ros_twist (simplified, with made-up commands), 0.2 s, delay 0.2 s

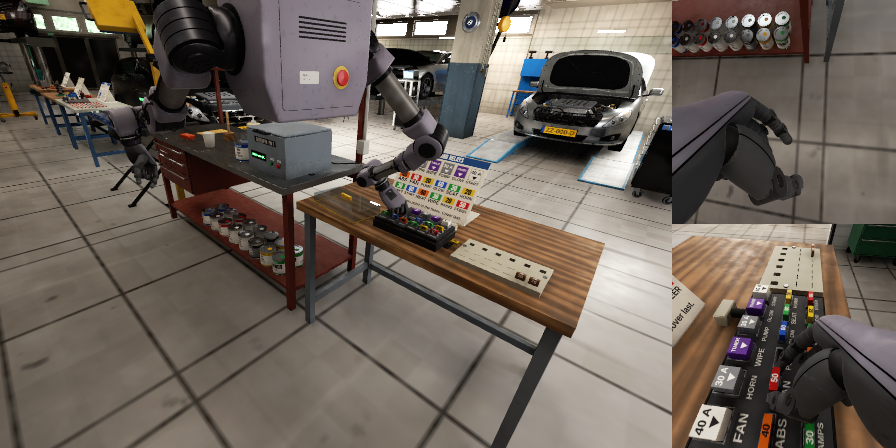R 60 -562 75, 11 -52 -85, -98 9 -18, 12, tips 14 29 124, 22 67 126, 5 45 62, -12 44 56, -28 40 51. L 598 259 217, -46 34 -82, -51 65 56, 24, tips 15 -20 124, 23 -73 125, 5 -44 74, -11 -40 66, -27 -38 59. Base. Camera -659 474 631, 65 -61 -46, -67 -75 4

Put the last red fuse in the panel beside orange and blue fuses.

right_twist: {linear: {x: -0.010, y: -0.004, z: -0.005}, angular: {x: 0.01, y: 0.06, z: 0.00}}
right_gripper: {position: 0.000}
right_thumb: {thumb_x: 0.000, thumb_y: 0.000, thumb_z: 0.000}
right_index: {index_x: 0.000, index_y: 0.000, index_z: 0.000}
right_middle: {middle_x: 0.000, middle_y: 0.000, middle_z: 0.000}
right_ring: {ring_x: 0.000, ring_y: 0.000, ring_z: 0.000}
right_little: {little_x: 0.000, little_y: 0.000, little_z: 0.000}
left_twist: {linear: {x: 0.000, y: 0.000, z: 0.000}, angular: {x: 0.00, y: 0.00, z: 0.00}}
left_gripper: {position: 0.024}
left_thumb: {thumb_x: 0.000, thumb_y: 0.000, thumb_z: 0.000}
left_index: {index_x: 0.000, index_y: 0.000, index_z: 0.000}
left_middle: {middle_x: 0.000, middle_y: 0.000, middle_z: 0.000}
left_ring: {ring_x: 0.000, ring_y: 0.000, ring_z: 0.000}
left_little: {little_x: 0.000, little_y: 0.000, little_z: 0.000}
cmd_vel: {linear: {x: 0.000, y: 0.000}, angular: {z: 0.00}}
